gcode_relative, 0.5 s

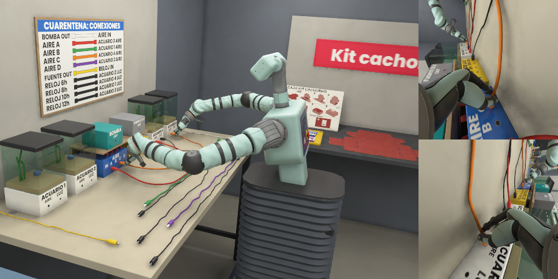R 697 -285 849, 65 -14 -74, 2 98 -17, 0, tips 18 33 104, 21 48 106, 5 38 53. L 698 251 848, 65 1 -76, -3 100 -1, 0, tips 14 -30 104, 15 -44 105, 6 -38 53. Base. Camera -145 1677 1501, 29 -91 -30, -94 -33 7

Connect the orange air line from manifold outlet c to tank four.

T1 G91 G1 X-6.5 Y0.1 Z27.6 A6.9 B0.2 C-0.4 S10.3
T1 M100 (thumb) -1.8 -19.3 5.0
T1 M100 (index) -3.1 20.9 4.9
T1 M100 (middle) 0.0 -1.2 7.5
T2 G91 G1 X0.8 Y0.0 Z-0.4
M100 (base) 0.0 0.0 0.1
